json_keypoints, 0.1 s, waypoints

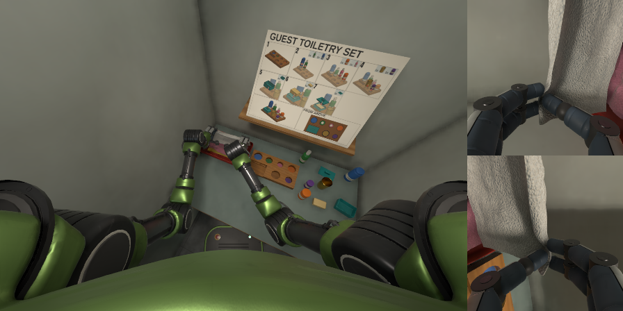R 613 -65 974, 84 -33 -43, 40 -16 90, 0, tips 0 -6 141, 12 10 145, -12 9 145. L 685 119 973, 84 -33 -43, -40 15 -90, 0, tips 0 5 141, 12 -9 145, -12 -9 144. Base. Head 0 60. Camera 100 1 1711, 49 0 -87, 0 -100 0
{"right": {"points": [512.1, -26.3, 1025.5, 609.1, -63.8, 964.8, 617.1, -66.9, 982.8], "thumb": [0.0, -5.7, 141.4], "index": [11.5, 10.0, 145.4], "middle": [-11.5, 9.4, 145.3]}, "left": {"points": [584.0, 158.9, 1024.3, 680.9, 120.3, 964.1, 688.9, 117.2, 982.2], "thumb": [0.0, 5.4, 141.0], "index": [11.5, -9.1, 145.3], "middle": [-11.5, -9.1, 144.5]}, "base": [0.0, 0.0, 0.000], "head": [0.002, 1.051]}

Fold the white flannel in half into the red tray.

{"right": {"points": [550.4, -27.9, 1021.8, 647.4, -65.3, 961.1, 655.5, -68.4, 979.2], "thumb": [0.0, 12.5, 130.8], "index": [11.5, -9.2, 136.0], "middle": [-11.5, -8.6, 136.3]}, "left": {"points": [630.0, 154.7, 1021.9, 726.9, 116.4, 961.5, 735.0, 113.3, 979.9], "thumb": [0.0, -12.5, 130.7], "index": [11.5, 8.8, 136.3], "middle": [-11.5, 7.0, 136.4]}, "base": [-0.6, 0.3, 0.000], "head": [0.004, 1.051]}
